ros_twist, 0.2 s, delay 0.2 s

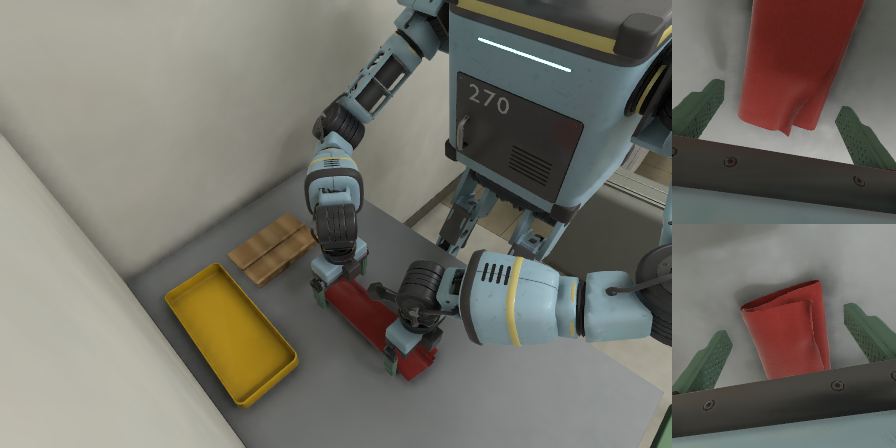R 483 -74 36, 0 -1 -100, -100 -4 0, 110. L 474 125 35, 0 0 -100, -100 -4 0, 109. Base. Camera 764 311 772, -39 -54 -74, -77 64 -6

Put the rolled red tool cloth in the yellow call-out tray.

right_twist: {linear: {x: 0.001, y: -0.003, z: -0.025}, angular: {x: 0.00, y: 0.00, z: 0.00}}
right_gripper: {position: 0.073}
left_twist: {linear: {x: 0.001, y: 0.003, z: -0.028}, angular: {x: 0.00, y: 0.00, z: 0.00}}
left_gripper: {position: 0.072}
cmd_vel: {linear: {x: 0.000, y: -0.002}, angular: {z: 0.00}}
